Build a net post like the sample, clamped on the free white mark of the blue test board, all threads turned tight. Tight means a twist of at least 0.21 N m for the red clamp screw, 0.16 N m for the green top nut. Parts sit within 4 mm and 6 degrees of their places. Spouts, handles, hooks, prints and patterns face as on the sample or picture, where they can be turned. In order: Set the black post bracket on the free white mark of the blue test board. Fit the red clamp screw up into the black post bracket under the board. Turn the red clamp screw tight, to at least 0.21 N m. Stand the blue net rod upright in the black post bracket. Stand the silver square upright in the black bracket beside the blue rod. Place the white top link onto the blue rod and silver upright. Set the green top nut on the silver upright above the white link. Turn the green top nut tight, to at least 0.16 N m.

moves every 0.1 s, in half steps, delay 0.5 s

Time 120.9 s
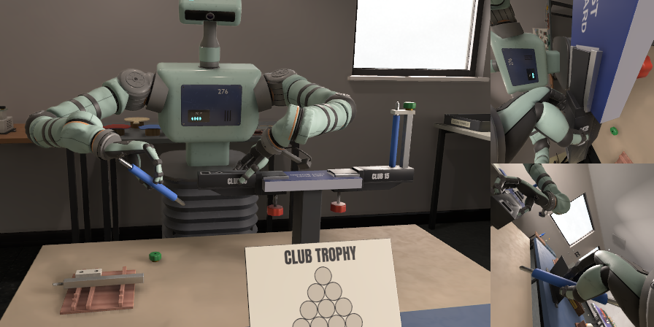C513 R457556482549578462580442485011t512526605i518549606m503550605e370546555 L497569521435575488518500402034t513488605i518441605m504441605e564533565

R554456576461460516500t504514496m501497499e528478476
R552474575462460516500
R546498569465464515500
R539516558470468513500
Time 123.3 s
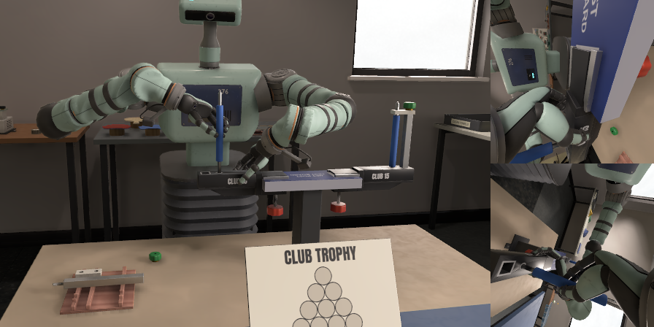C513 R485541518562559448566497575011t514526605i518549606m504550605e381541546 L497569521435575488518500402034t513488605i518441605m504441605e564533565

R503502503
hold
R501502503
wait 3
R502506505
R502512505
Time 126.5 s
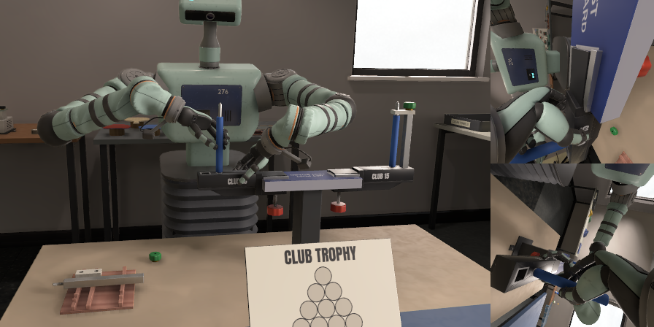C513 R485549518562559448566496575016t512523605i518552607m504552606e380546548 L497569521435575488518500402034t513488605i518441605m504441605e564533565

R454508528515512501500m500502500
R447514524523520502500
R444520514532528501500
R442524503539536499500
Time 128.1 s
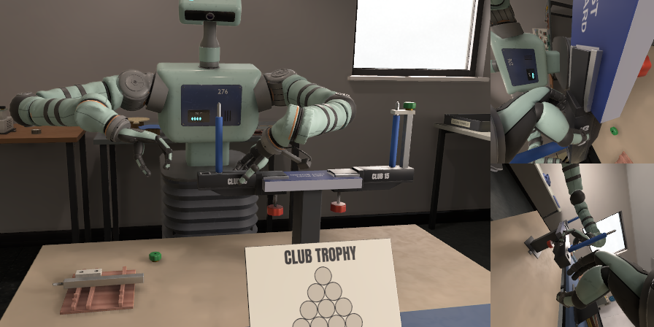C513 R447565513534590473592463491033t513517604i517562606m504562605e353536570 L497569521435575488518500402034t514488605i518441605m504441605e564533565

R463560449532548492500
R466564452532548492500
R468572457532550492500
R473576463530548492500
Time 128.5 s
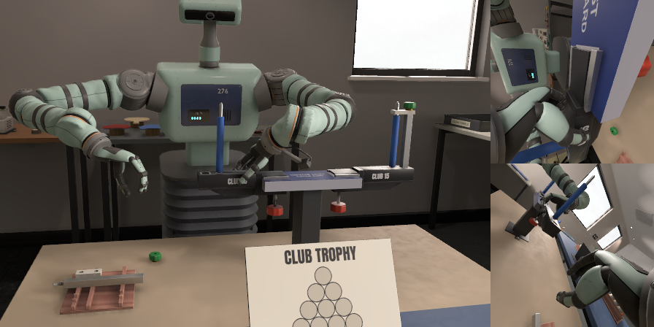C513 R436575500532594487579467449033t513517604i517562606m504562605e354535569 L497569521435575488518500402034t514488605i518441605m504441605e564533565

R478576471528544493500
R486568480523538495500
R494550487516526497500
R499530496509514499500
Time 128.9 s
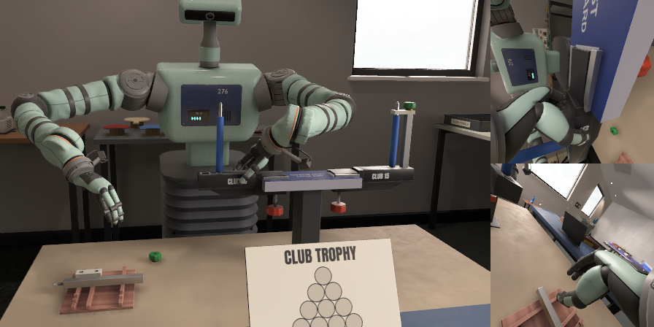C513 R428588489535594501553481417033t513517604i517562606m504562605e357539565 L497569521435575488518500402034t514488605i518441605m504441605e564533565

R500516500504508499500
hold
hold
hold
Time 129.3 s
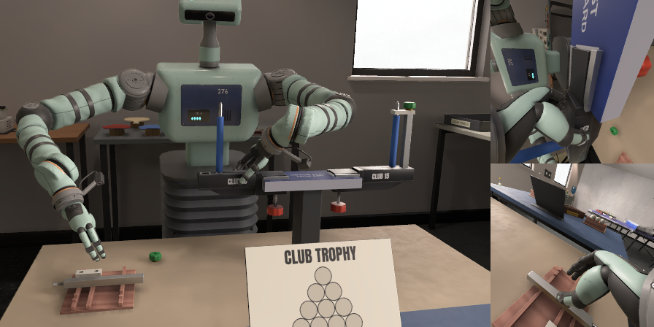C513 R423604483542591508524497403033t513517604i517562606m504562605e362544562 L497569521435575488518500402034t514488605i518441605m504441605e564533565

hold
hold
R503498503
hold
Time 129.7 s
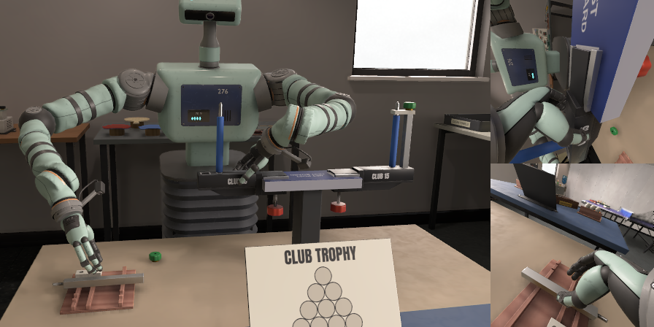C513 R423607482543590509519500402033t513517604i517562606m504562605e362545561 L497569521435575488518500402034t514488605i518441605m504441605e564533565

hold
hold
R504506501
R506514502
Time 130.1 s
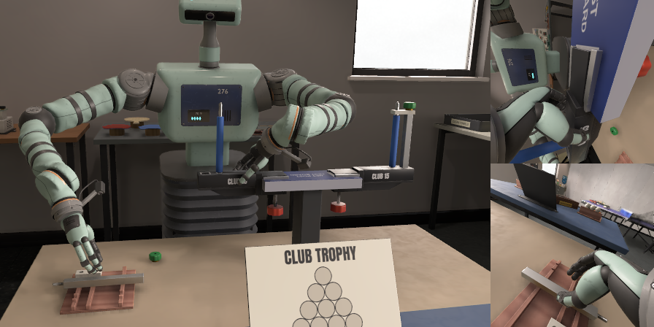C513 R423607482543590509519500402033t513517604i517562606m504562605e362545561 L497569521435575488518500402034t514488605i518441605m504441605e564533565

R509524505
R511532506t500503500i500496500m500498500
R509534503i500497500m500499500
R508528503t501507499i500495499m500498500
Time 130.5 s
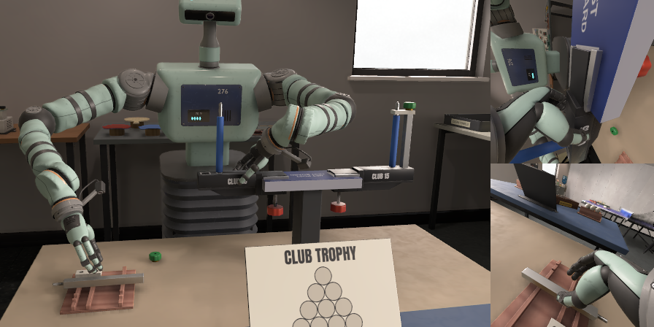C513 R423607482543590508519500402033t513517604i517562606m504562605e363545561 L497569521435575488518500402034t514488605i518441605m504441605e564533565

R505520504t500499500i500499500m499500500
R505512504t500503500i500496500m500499500
Rt500500501i500499500m500498500
Rt500503500i500494500m500495500
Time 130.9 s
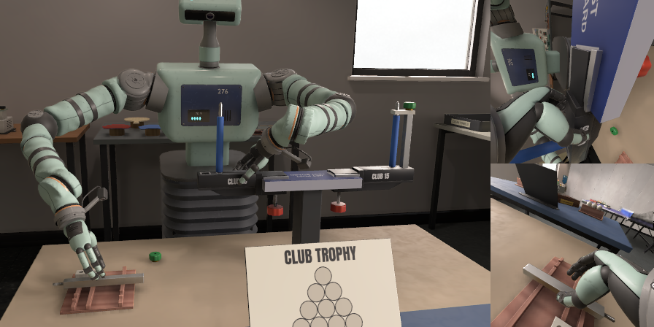C513 R424613482543590509519500402030t513518604i517560606m504561605e365549561 L497569521435575488518500402034t514488605i518441605m504441605e564533565

Rt500504500i500495500
Rt500505500i500495500m500495500
Ri500494500m500495500
Rt500504500i500494500m500495500
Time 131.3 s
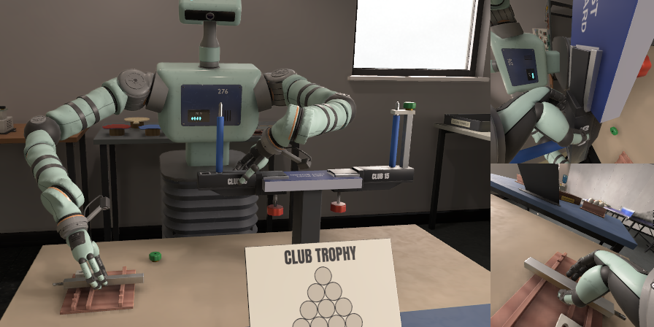C513 R425617482543590509519500402025t513521604i517557605m503560605e366551561 L497569521435575488518500402034t514488605i518441605m504441605e564533565

Rt500499500i500499500m500495500
Rm500495500
R503496503t500503499i500496499m500500499 Lm499511496
R503492503t500509498i500493498m500500499
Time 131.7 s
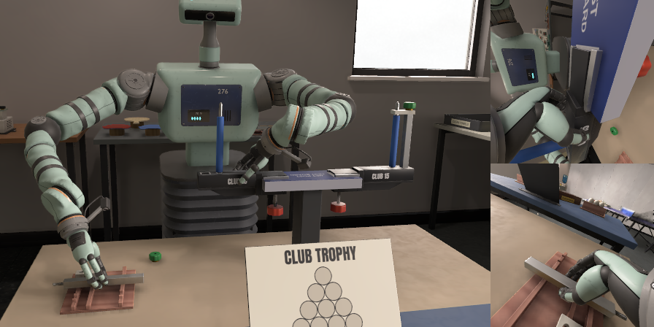C513 R425617482543590509519500402016t513525605i517552606m503554605e366551561 L497569521435575488518500402034t514488605i518441605m504441605e564533565

R501484503t501513497i500491497m500499499
R501474503t501514496i500491497m500497499
R502462505
R501456504i499491497
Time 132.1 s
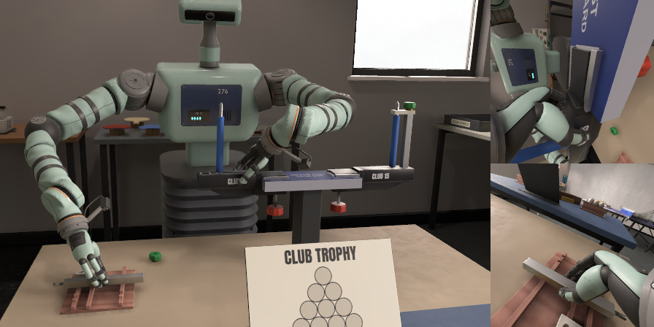C513 R425616482543590509519500402014t513523605i517550606m503549606e366551561 L497569521435575488518500402034t514488605i518441605m504441605e564533565

R501464503t502512497
R503476503e498480495
R503486503
hold
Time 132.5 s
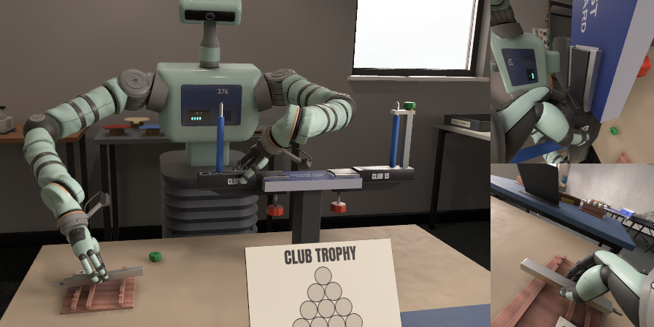C513 R425612482543590508519500402012t512525605i518549606m503551605e364548561 L497569521435575488518500402034t513488605i518441605m503441605e564533565

hold
hold
R506494506492498499500
R509486510484496497500
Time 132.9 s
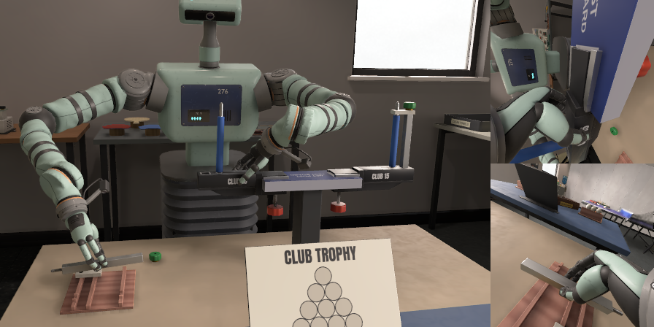C513 R425605483543590508519500402012t512525605i518549606m503551605e363544561 L497569521435575488518500402034t513488605i518441605m503441605e564533565

R515474518475492493500
R520462526465488490500t503512496
R525450530457482489500
R529442531452478487500
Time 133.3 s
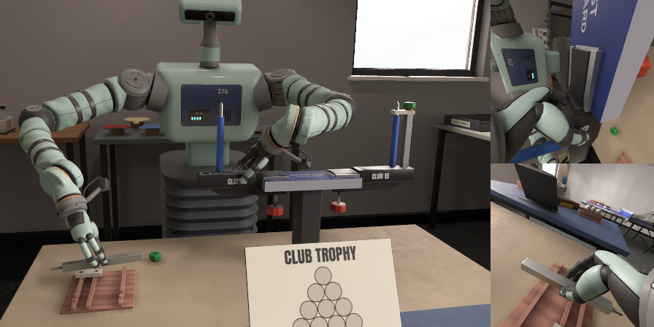C513 R425605483543590507520498402012t512525605i518549606m503551605e362544561 L497569521435575488518500402034t513488605i518441605m503441605e564533565

R533440533450474487500
R535440533450472487500
R534440531451470489500
R534438529451468489500
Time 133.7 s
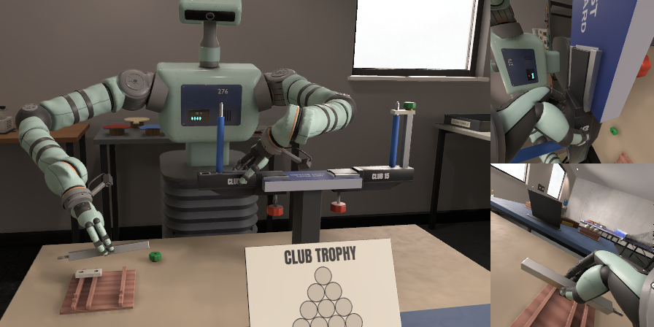C513 R429596486549586489528472408012t513525604i518549606m503551605e357544568 L497569521435575488518500402034t513488605i518441605m503441605e564533565

R535438527453468490500
R535438527454468492500
R536438525454466492500
R536440525454464492500
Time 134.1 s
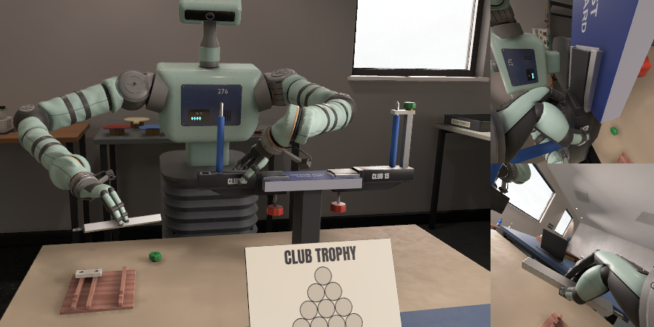C513 R436582492561573469540438432012t513525604i518549606m503550605e353543572 L497569521435575488518500402034t514488605i518441605m503441605e564533565

R536440523455462495500
R534440523455462495500
R535444521455464495500
R537446521455464497500
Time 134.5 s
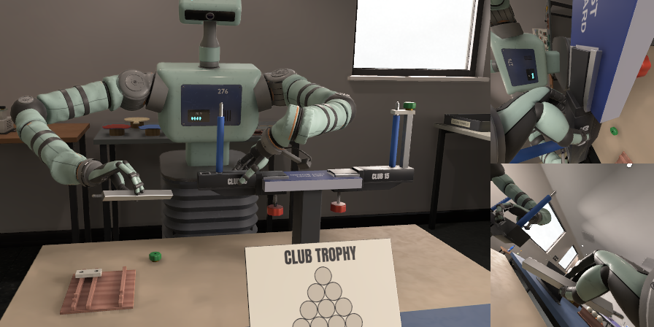C513 R444568497574556463547417470012t513525604i518549606m503550605e354538569 L497569521435575488518500402034t513488605i518441605m503441605e564533565

R537448521456462497500
R537450521456462497500
R537454521456462497500
R537458521456462499500
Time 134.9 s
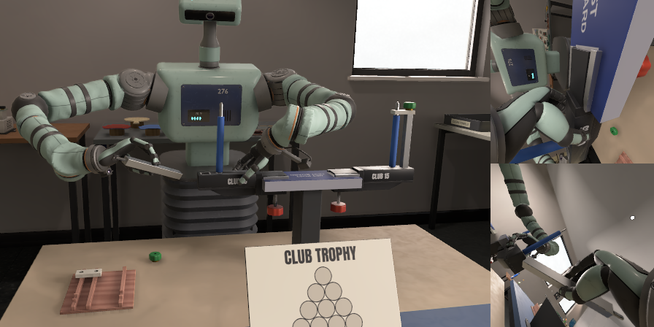C513 R451555502586540468546412514012t514525604i518549606m503550605e358536563 L497569521435575488518500402034t513488605i518441605m503441605e564533565

R538460520456462499500 Lt503465488i498522492m501511496
R538466520457462502500
R538474520457464502500t501512497i499490496
R536480519455464501500
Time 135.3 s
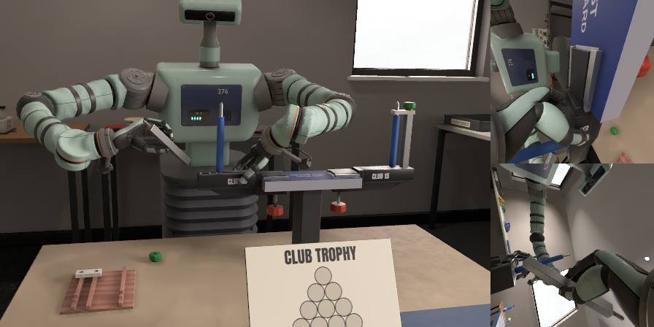C513 R459543506594530483534423554012t514525604i518549606m503550605e366535555 L497569521435575488518500402034t513488605i518441605m503441605e564533565

R533490520454464503500
R531500519456464506500
R528512516460468505500
R524520515465472504500
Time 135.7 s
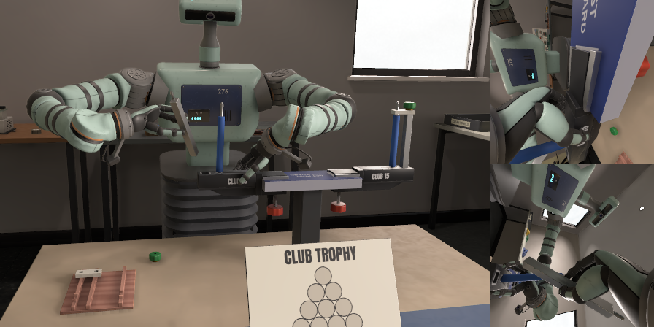C513 R467536511596527501514447583012t514525604i518549606m503550605e378531546 L498569521435575488518500402034t513487604i515441605m503441605e564533565

R517526512473480505500
R509528510482488504500
R504522508 Lt503465489
R502512505
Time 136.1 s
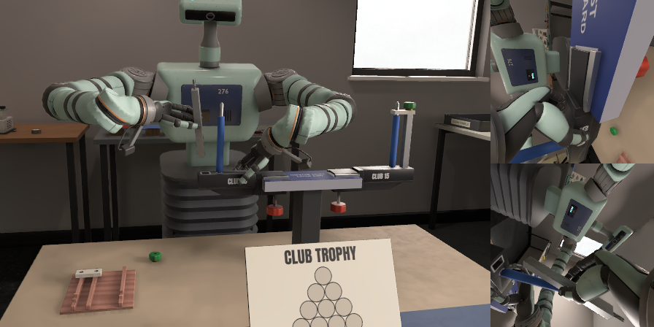C513 R474536514593532517491477597012t514525605i517548606m503550605e390526540 L498569521435575488518500402034t513487604i515441605m503441605e564533565

R501506504
R501504504
hold
hold
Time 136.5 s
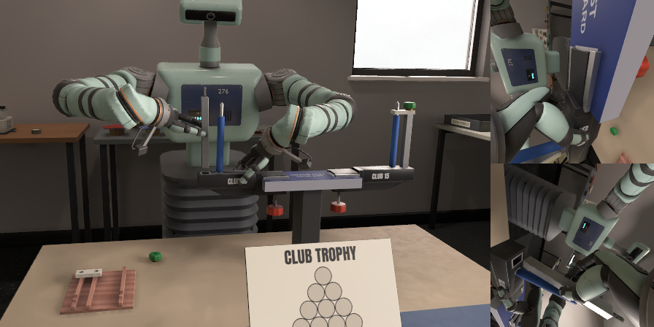C513 R476541516590537522480491598012t514525605i517549606m503550605e395525538 L498569521435575488518500402034t513487604i515441605m503441605e564533565

hold
Rt500512497
hold
R500502506
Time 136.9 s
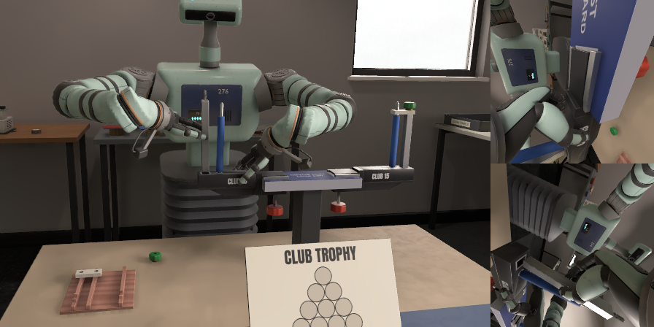C513 R476542516590537521481491598012t514525605i517549606m503550605e395526538 L498569521435575488518500402034t512487605i515441605m503441605e564533565

hold
R501500504
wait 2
R502502505492502499500
R502504505487502500500 Lt502465488
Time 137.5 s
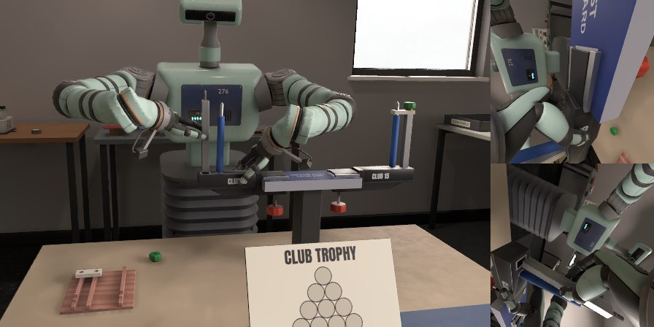C513 R476543516590537521481491598012t513525605i517548606m503550605e395526538 L498569521435575488518500402034t512487605i515441605m503441605e564533565

R502506505491502501500
R502508505
R501508504
R501506504
hold
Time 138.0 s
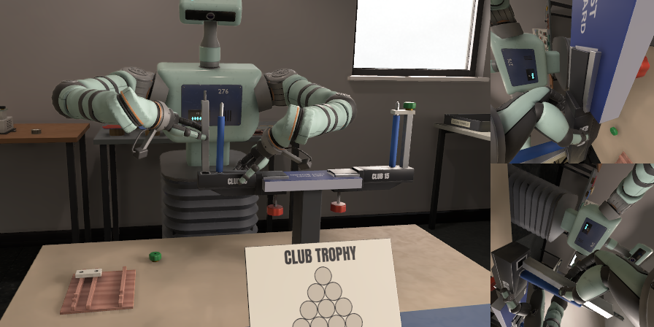C513 R476543516591538519482494598012t513525605i517548606m503550605e394526539 L498569521435575488518500402034t512487604i515441605m503441605e564533565

hold
hold
R501506504
R501512504
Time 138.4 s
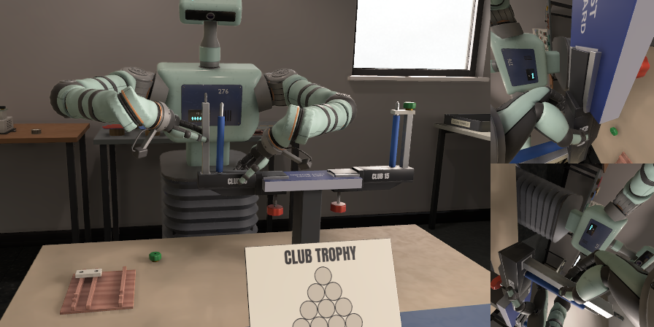C513 R476545516591539518482497598012t513525605i517548606m503550605e393526539 L498569521435575488518500402034t512487604i515441605m503441605e564533565

R501518504
R501522504
R501522504e507502498
R501520504
R501512504
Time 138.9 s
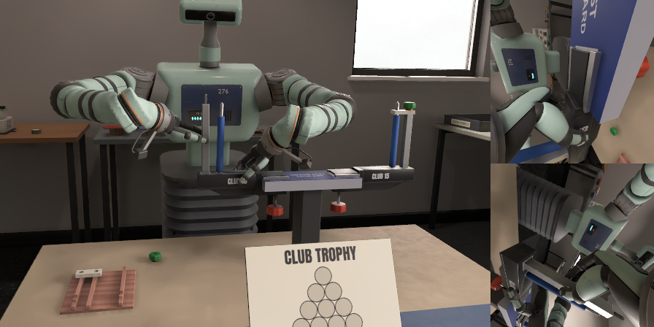C513 R476546516590539518482497598012t513525605i517548606m503550605e393527539 L498569521435575488518500402034t512487604i515441605m503441605e564533565

R502508505
hold
hold
hold
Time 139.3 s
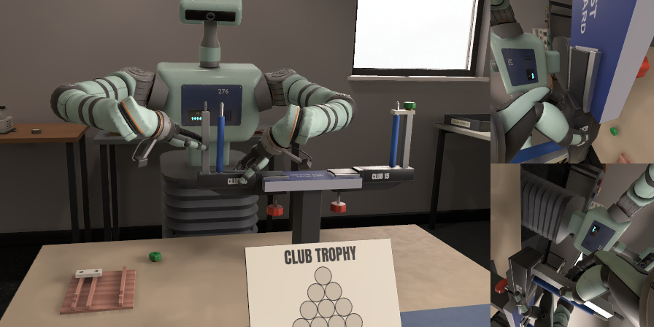C513 R476550516591539518482497598012t513525605i517548606m503550605e393528539 L498569521435575488518500402034t512487604i515441605m503441605e564533565

R501502503t500506499i500495499m500499500
Rt500501500i500499500m500499500
Rt500499500i500501500m500501500
Rt500498500i500501500m500502500
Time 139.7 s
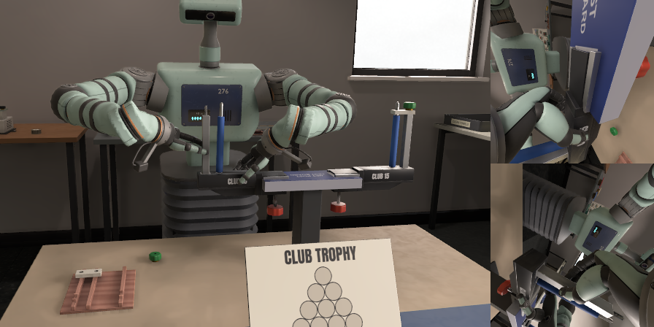C513 R476551516591539518482497598012t513525605i517548606m503550605e393528539 L498569521435575488518500402034t512487604i515441605m503441605e564533565

Rt500498500i500502500m500503500 Lt502465489i502522492
R501500504t500497500i500503500m500503500
R492500504t500494500i500511499m500507500
R485500501t501497499i500509499m500507500
R469502498500502500500 Li498521493
R454506492504506499500t500501500i500501500m500501500
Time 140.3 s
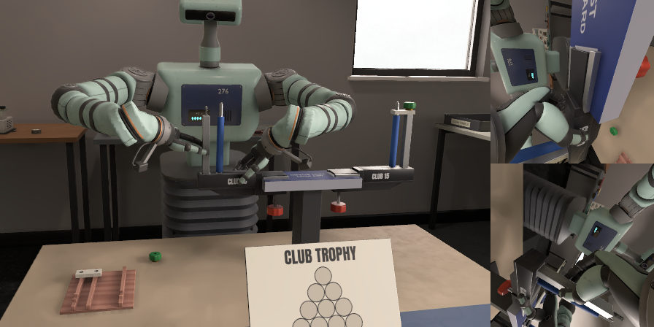C513 R476552516591539518482497598016t512522605i517551606m503552605e394529539 L498569521435575488518500402034t512487604i516441605m503441605e564533565

R439510487511516500500t500496500i500504500m500505500
R425516484515526499500
R419524482522536497500
R421530483527544497500
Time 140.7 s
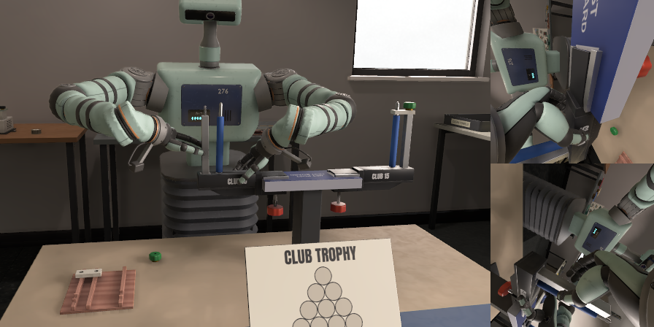C513 R472552515591539517483497598028t513519604i517560605m503559605e391528540 L497569521435575488518500402034t513487605i518441605m504441605e564533565

R428532483530548500500
R436534484529550502500
R443534486529552502500e445502547
R449534488529552502500
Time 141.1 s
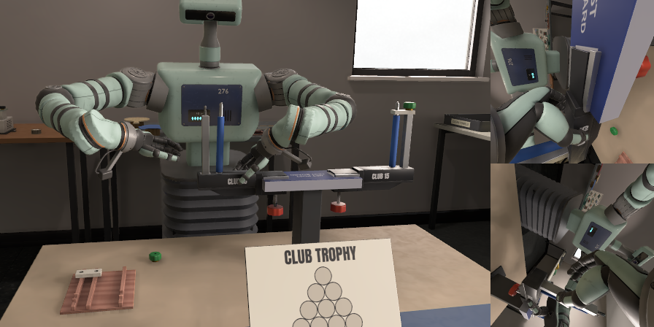C513 R456555510593536504502485599035t513515604i517563605m503564605e378531546 L498569521435575488518500402034t512487604i517441605m504440605e564533565

R455534489530552504500
R461532490530550506500
R467530491528550506500
R474530491528550506500
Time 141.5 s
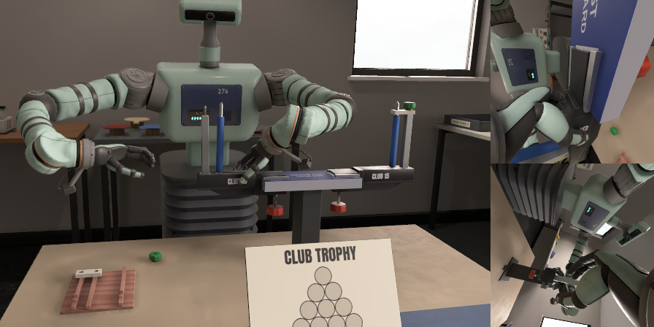C513 R441563505589539477538464585036t513515604i517564605m503564605e364534557 L498569521435575488518500402034t512487604i517441605m504440605e564533566

R477530492530552506500
R479530493529552508500
R481530493529550508500
R484530492529550508500
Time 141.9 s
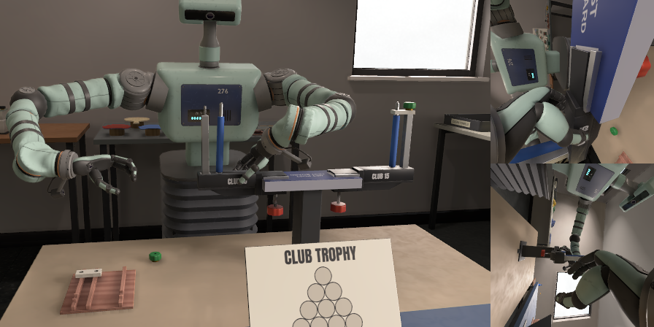C513 R431570501574550455567449554036t513515604i517564605m503564605e354532567 L498569521435575488518500402034t512487604i517441605m504440605e564533565

R487530493529550508500
R489530494529550508500
R489530494531550509500
R492532493531550509500
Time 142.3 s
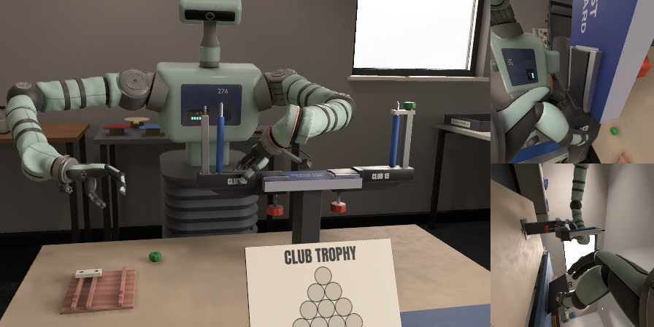C513 R426577498551565444583445511036t513515604i517564605m503564605e349529574 L498569521435575488518500402034t512487604i517441605m504440605e564533565

R492532493529552508500
R491534495528552510500
R491536495528550510500
R492538493529550508500
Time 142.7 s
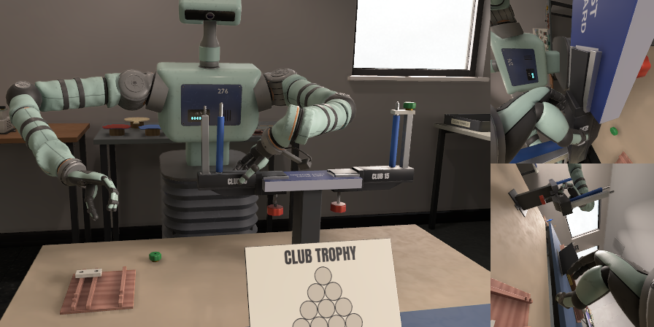C513 R422585496525581447582453467036t513515604i517564605m503564605e348530577 L498569521435575488518500402034t512487604i517441605m504440605e564533565

R492542493529552508500
R491546495528550510500
R491544495526546509500
R491538495523538508500
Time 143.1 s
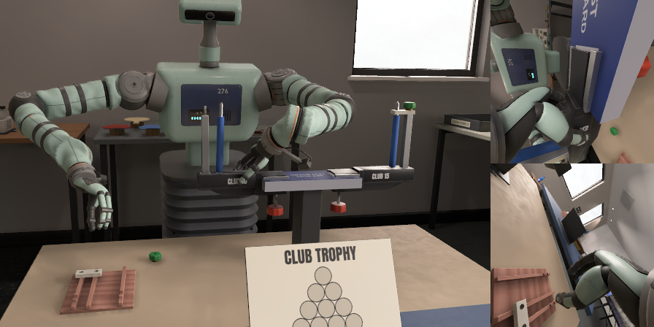C513 R419593495502593462564470429036t513515604i517564605m503564605e350539575 L498569521435575488518500402034t512487604i517441605m504440605e564533565

R494528498515526505500
R497516501508516503500
R499508502503508503500
R501502503501504503500
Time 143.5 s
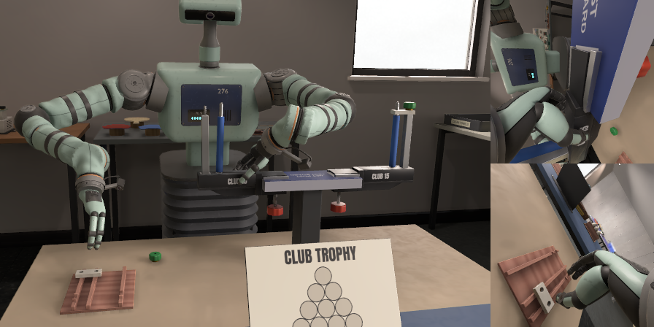C513 R416603494487598486534491406036t513515604i517564605m503564605e357547568 L498569521435575488518500402034t512487604i517441605m504440605e564533565

R501500503
hold
hold
hold
